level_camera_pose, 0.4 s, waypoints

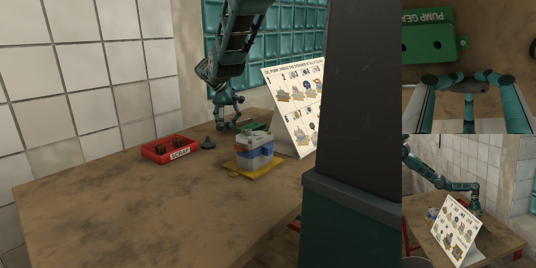R 78 316 958, 0 100 1, -99 0 -14, 31, tips 0 -21 149, 18 11 149, -26 15 151. Base. Camera 346, -3 34 94, 100 8 0
R519579489500600501401500486031t500500500i500500500m500500500 B500500500

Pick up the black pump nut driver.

R514571494497598518400498493016t500520490i470487480m537479475
